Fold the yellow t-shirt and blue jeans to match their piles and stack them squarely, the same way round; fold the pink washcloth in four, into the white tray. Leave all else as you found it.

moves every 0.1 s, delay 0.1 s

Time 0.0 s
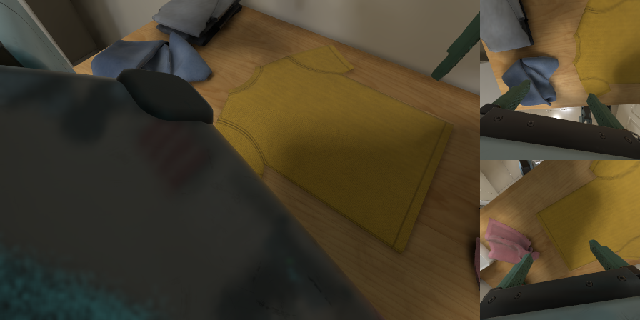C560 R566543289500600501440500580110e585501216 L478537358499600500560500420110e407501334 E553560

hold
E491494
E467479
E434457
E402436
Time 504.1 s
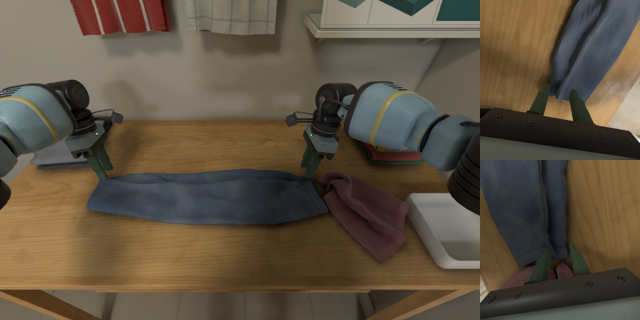C545 R547620357486598486496514599036e584553295 L405619352514596474518472406038e405556290 E500545

R496494500501500500500 L504495501502502500500
R495495500502501500500 L505497500504503500500
R491496500503501500500 L509498499505503500500
R487497499503501501503 L513497499506503501500
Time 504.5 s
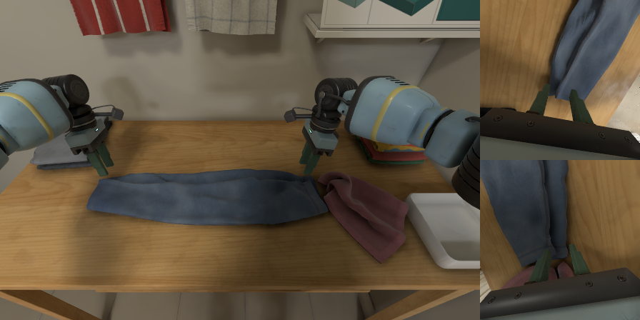C545 R545618357486598488497512599036e585551295 L406617352513596477516475405038e401555288 E500545

R482498499502501501500 L518497499506504501500e484496494
R479498499502501501500e494495502 L521498499505504500503
R475498498503501500500 L524499499505504500500
R474497499503501500500 L526498500505503500500
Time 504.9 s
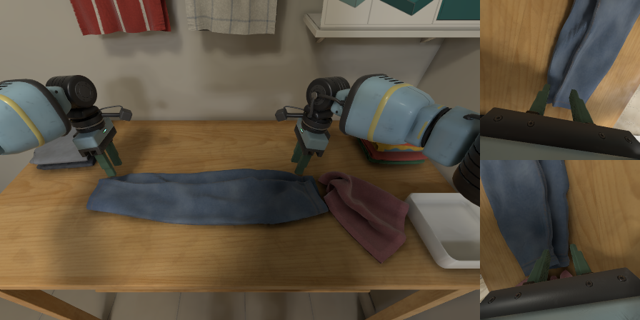C545 R538616356484598491498508600039e584550295 L414616351511598484511483402039e394554284 E500545

R472498498502500501500 L528499499505503500500
R471498498502501501503 L529499499505504500500
R470499497502501501500 L529499498505504500500
R470499497502501500500 L529499498504503500500
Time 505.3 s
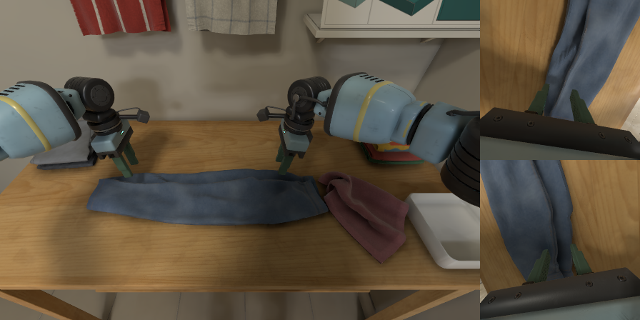C545 R526615356483599495499504600042e579549296 L426615351510599491506491401041e393554284 E500545

R471500498502501500500 L529500497504502500500
R473500498502500501500 L527500498504502500500
R475500497502500501500 L524500498503502500500e505499503
R479500498 L521500498502502500500e506497504
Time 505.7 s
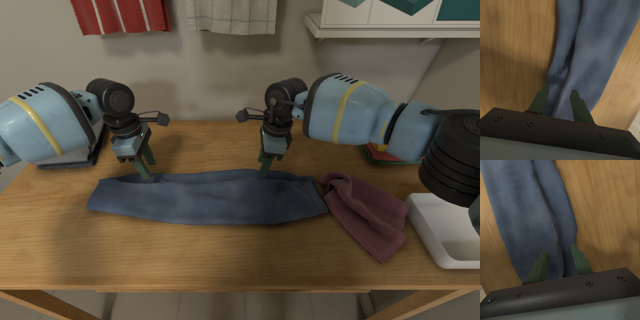C545 R513615355483598499500501600042e571549298 L438615350509600498502498400041e395555285 E500545

R488500499 L512500499
R496500500 L503500500501501500500
L500500500
L500500500500500500500
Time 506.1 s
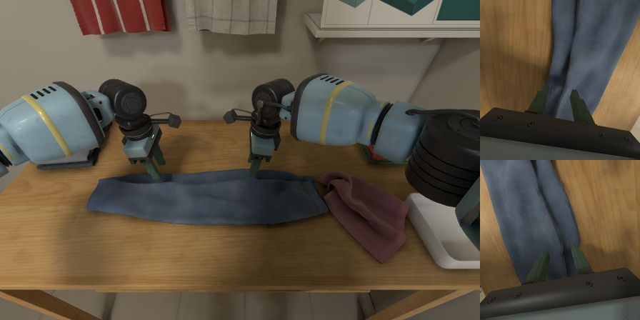C545 R507615354482598500500500600042e568549298 L444615350509600500500500400041e396554286 E500545

L499500500
R499502499500500499500 L495502499500499501500
R497505498500500498497 L490505497499499501500
R495507498499500497500 L487508496499498501500
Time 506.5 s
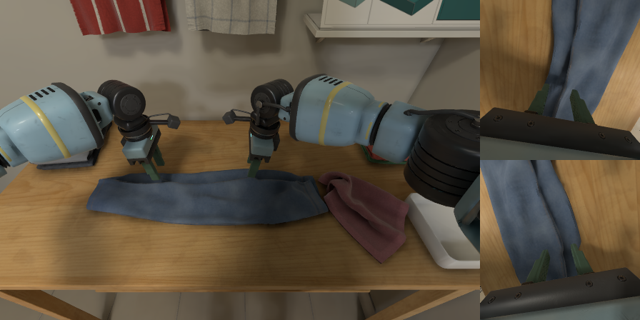C545 R507616354483599500500500600041e567549298 L443616349508600500500500400041e395554285 E500545

R494508498499500496500 L486509496499498502497
R495510497499500496500 L486510496498498502500
R496510497499500495500 L487510496498497502500
R497511498499500495500 L489511497499497502500
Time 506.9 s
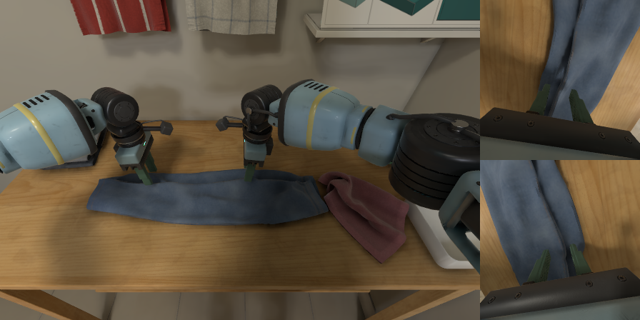C545 R505620353489599498501502600039e562550298 L437620347506600498503497400038e393556284 E500545

R497511498499500496500 L491511498499498502500
R499511499499500497500 L493511499
R500510500499500499497 L495510499500499501497
R500510499 L496510500500499500497
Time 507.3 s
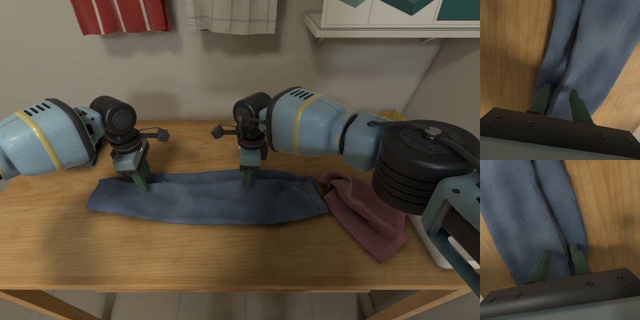C545 R504624352494600497501503600039e556553297 L433624347504600496506496400038e392558283 E500545

R500509499 L498509500
R500508500 L499507500
R500506500500500500494 L499506500500500500495
R500504501
